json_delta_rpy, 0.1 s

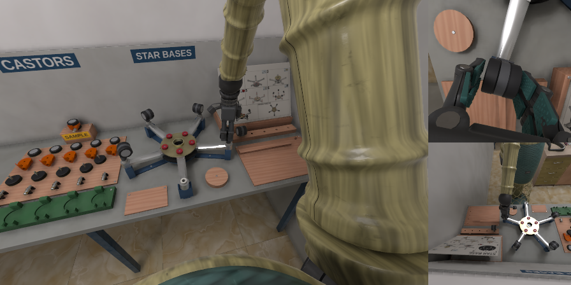R 653 -331 149, -1 0 -100, 88 -47 -1, 56. Base. Head -24 42. Camera 128 -35 624, 68 -30 -66, -40 -91 0

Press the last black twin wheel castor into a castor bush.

{"arm": {"position": {"x": 0.3, "y": -0.4, "z": 12.0}}}
